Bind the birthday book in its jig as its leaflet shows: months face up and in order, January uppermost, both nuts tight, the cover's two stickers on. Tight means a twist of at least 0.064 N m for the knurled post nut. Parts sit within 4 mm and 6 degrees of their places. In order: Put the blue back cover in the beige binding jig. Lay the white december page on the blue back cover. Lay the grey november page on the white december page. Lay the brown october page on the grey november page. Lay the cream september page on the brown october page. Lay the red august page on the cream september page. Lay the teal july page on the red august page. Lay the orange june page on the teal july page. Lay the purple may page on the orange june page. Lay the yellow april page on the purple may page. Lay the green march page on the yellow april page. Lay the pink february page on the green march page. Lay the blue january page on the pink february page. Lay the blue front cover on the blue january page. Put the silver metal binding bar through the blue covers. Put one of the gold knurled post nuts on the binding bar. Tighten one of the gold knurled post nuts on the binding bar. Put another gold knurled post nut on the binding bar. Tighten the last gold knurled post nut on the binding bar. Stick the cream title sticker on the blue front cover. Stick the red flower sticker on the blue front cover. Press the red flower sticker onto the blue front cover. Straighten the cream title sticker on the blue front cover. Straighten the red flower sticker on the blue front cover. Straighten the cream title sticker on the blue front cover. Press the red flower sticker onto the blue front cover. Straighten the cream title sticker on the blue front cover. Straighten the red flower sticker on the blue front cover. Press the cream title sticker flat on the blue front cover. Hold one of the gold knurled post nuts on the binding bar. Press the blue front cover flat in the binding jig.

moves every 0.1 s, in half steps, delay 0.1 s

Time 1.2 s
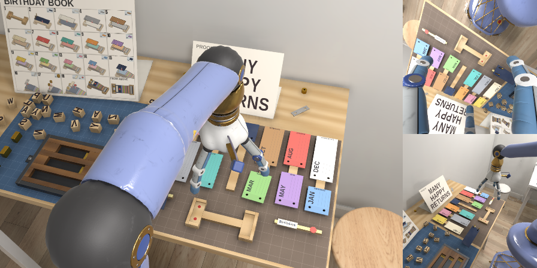C552 R499671365500600500404500528142t500418647i571541647m429541647e470590291

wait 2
Re501494503
Re501486503
R500502500e502482505
Re502478505
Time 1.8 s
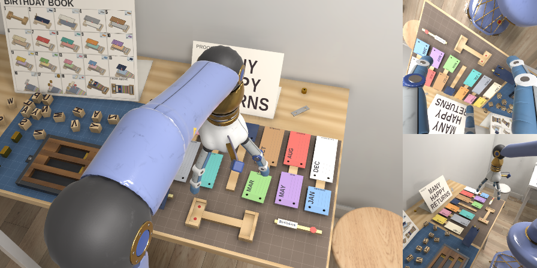C552 R499671365500600500404500528142t500418647i571541647m429541647e470588292

Re503472508
Re505466509
Re504464510
Re504464510
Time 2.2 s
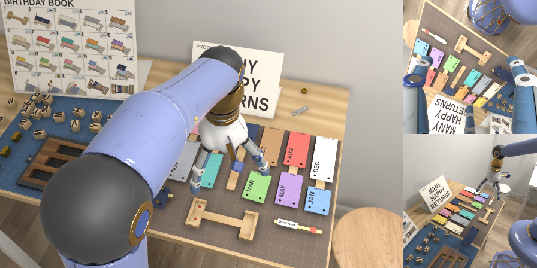C552 R499671365500600500404500528142t500418647i571541647m429541647e471582294

Re506464511
Re505464513
Re505464513
Re507464514
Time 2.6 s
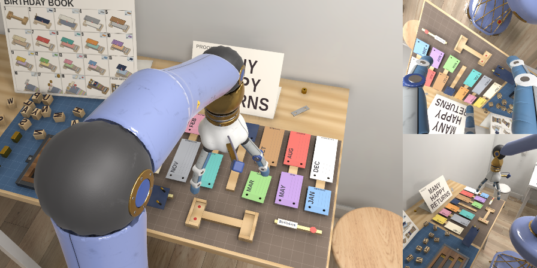C552 R499671365500600500404500528142t500418647i571541647m429541647e472574297

Re507464516
Re507466516
R498498499e506472511
Re505478509
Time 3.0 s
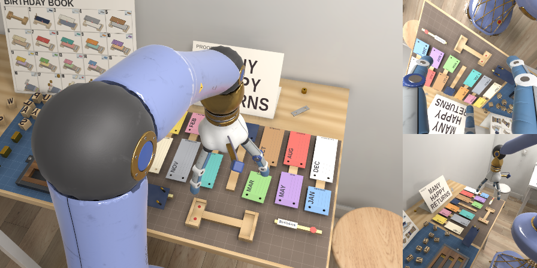C552 R499671365500600500404500528142t500418647i571541647m429541647e474567300

Re503484508
hold
R501498498e501494503
hold
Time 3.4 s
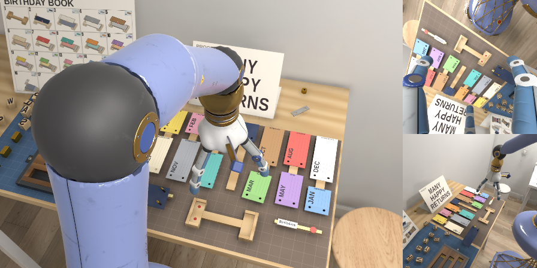C552 R499671365500600500404500528142t500418647i571541647m429541647e474563302

hold
hold
hold
B503500499
B511501498
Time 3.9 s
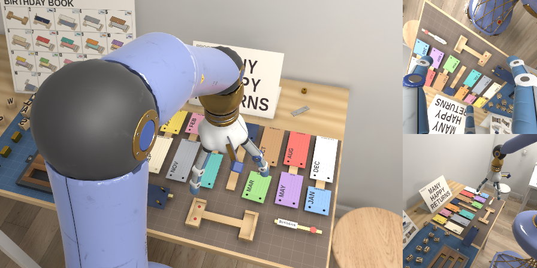C552 R499671365500600500404500528142t500418647i571541647m429541647e474562302

R501500503 B521502496
B528502495
B528502495
B521502496
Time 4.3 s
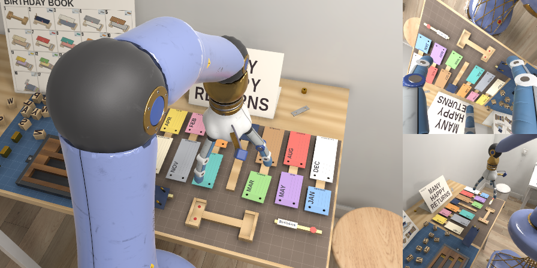C552 R501671371500600500404500529142t500418647i571541647m429541647e477562310

B511501498
hold
hold
hold
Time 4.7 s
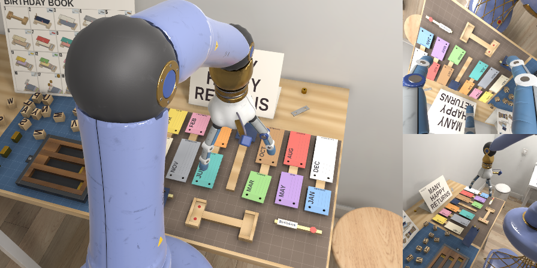C552 R504671378500600500405500530142t500418647i571541647m429541647e478562316

Rt500502500i497498500m503498500
Ri495497501m505497501
Rt500504501i483490505m517490505
Rt500505501i483490504m517490504
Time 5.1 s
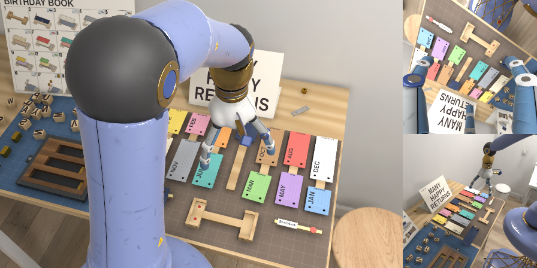C552 R504671378500600500405500530142t500420647i568539647m432539647e478562316

Rt500505501i483490503m517490503
Rt500505501i483490502m517490502
Rt500505500i485491500m515491500
Rt500505500i488493499m512493499
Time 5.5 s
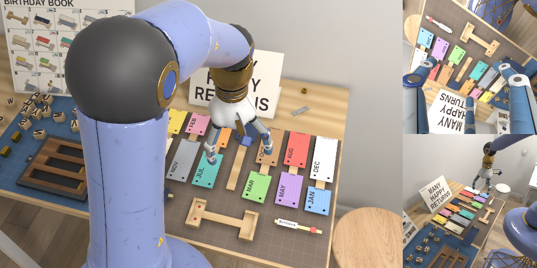C552 R504671378500600500405500530106t500426648i547527652m453527652e478562316

Rt500506500i492496498m508496498
Rt500508500i494497498m506497498
Rt500510499i494497497m506497497
Rt500510498i494497497m506497497
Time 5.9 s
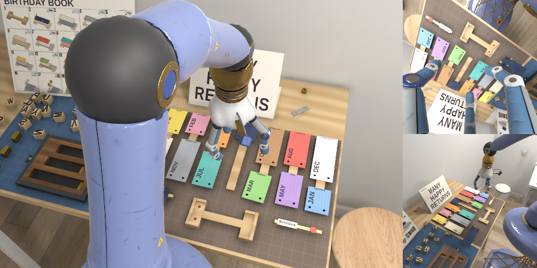C552 R504671378500600500405500530084t500432648i535520650m465520650e478562316

R498502499t500508498i495497497m505497497
R483510499501492498500
R466522499499482497500t500502500
R445534497498468495500
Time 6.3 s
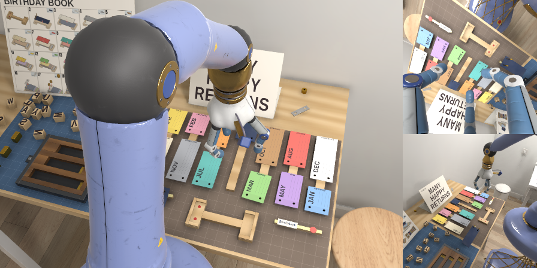C552 R502672378500600501404500528064t500445646i528516647m472516647e478562316

R430544497499456491500
R424546497500446489500
R426546496500440489500
R431544495503438488500
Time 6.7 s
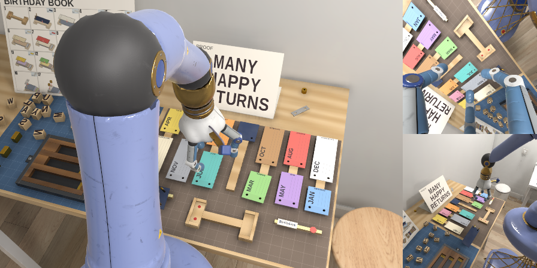C552 R488681377507600500400507496063t500446646i528516646m472516646e475563318

R431544495503436488500
R431544495505436489500
R432544496508436490500
R432544496508438490500
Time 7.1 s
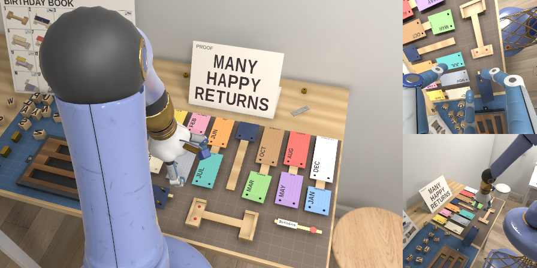C552 R473691377514599508415516450063t500446646i528516646m472516646e470564323

R431544495510440491500
R427546494511440494500
R429546495509446495500
R441542495505462498500e407526516
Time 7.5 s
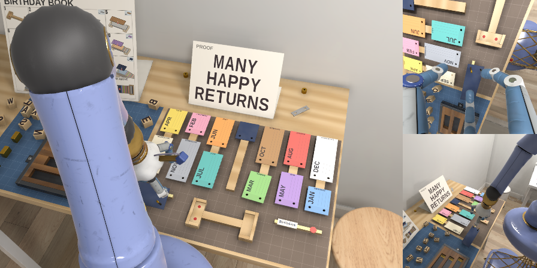C552 R458701376514597522448526419063t500446646i528516646m472516646e459567329

R457536495504478500500e424526512
R467532495503484499500e467522523
R468532498503486499500e505522536
R477536504504492500500e518526546
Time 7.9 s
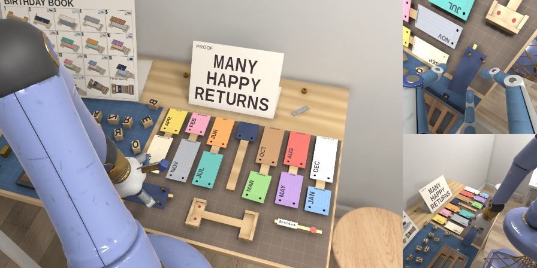C552 R447710375510596527468529410063t500446646i528516646m472516646e444573333

R488536504e519528549
R496526500e516520535
R498512499e510510517
R500504500e505504509
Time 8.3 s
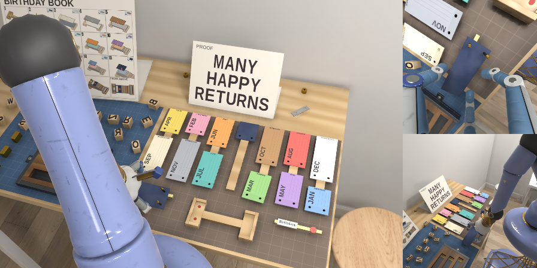C552 R444718375510595529471531409063t500446646i528516646m472516646e446579343

Re502502505
hold
R500500500
hold
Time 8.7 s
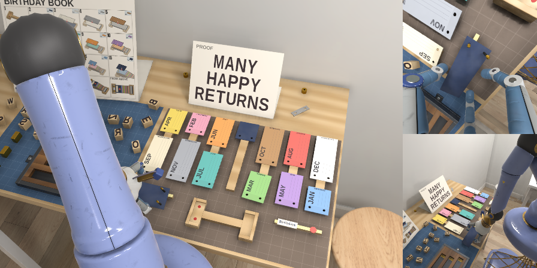C552 R443719375510595529471531409063t500446646i528516646m472516646e447579344

hold
R504508506497498503500
R507516509494500504500
R505516509496500500500
R502514505498500499500
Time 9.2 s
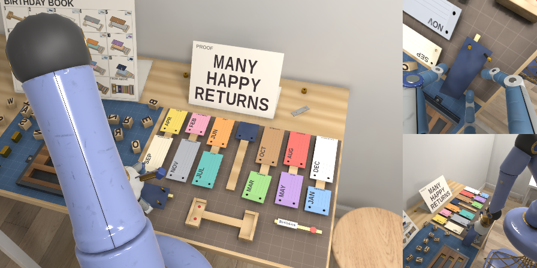C552 R444720376508596527471528409063t500446646i528516646m472516646e448581346

R501510503
R501504503
hold
Rm500500501
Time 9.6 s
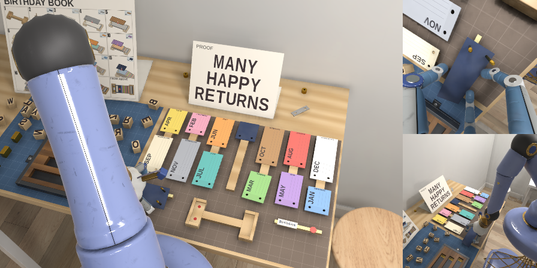C552 R444723377508596526471527408063t500446646i528516646m472516646e448582348

Ri500500501m499500502
Rm500500502
Rm499500502
hold
Rt500511500m497501500
Rt500514500m496502499
Rt500512500m495502499
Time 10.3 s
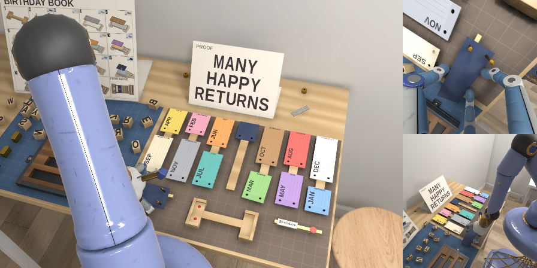C552 R444722377508596526471527408059t500452647i528516647m473516647e448582348

Ri500500499m496502499
R499502502m500501500
Ri501500499m502499500
Rt500502500m504498501
Ri501500500m505498501
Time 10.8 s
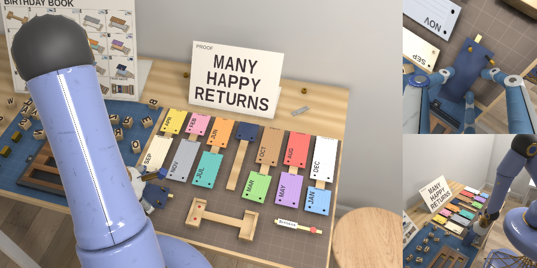C552 R444723377508596526471527408056t500460647i528516646m470517646e448582348

Rt500503500i500500501
Rt500504500m505497501
Rt500504499m506496500
Rt500505499m506495499
Rt500505498m506494498
Rm505495498
R504504502496500500500t500506498m504495498
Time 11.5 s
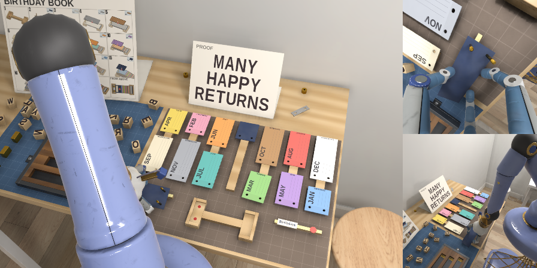C552 R444722377508596526471527408054t500460647i528516647m472517648e448582348

R504502502491500501500t500507498m502495498
R504502500488500502500
R502502501488500504500t500508499m501494498
R502502501488502504500i500499500m501493498
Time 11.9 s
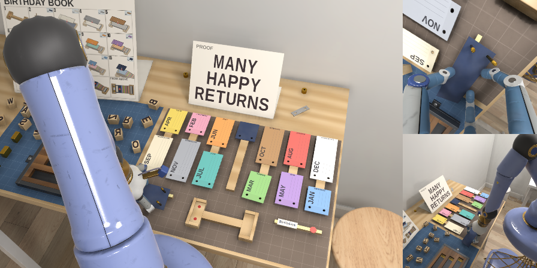C552 R444722377507597522471523407054t500460646i528516647m472517647e445582346

R501502503488502502500t500508501
R500500504493500501500t500506501i500498500m502495499
Rt500499502m500503501
R500502500497500501500t500492502m500505501
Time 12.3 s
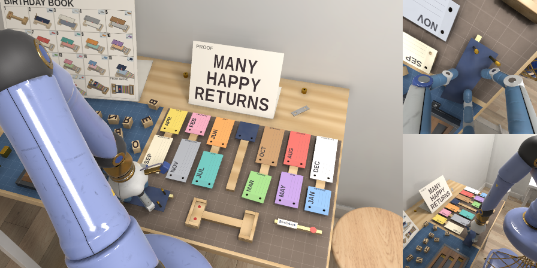C552 R445722377505599514470515406047t500467647i528516647m473511645e435583343

Rt500487501
Ri500501500
Rt500490500i500503501
R500502500t500498499m499501501
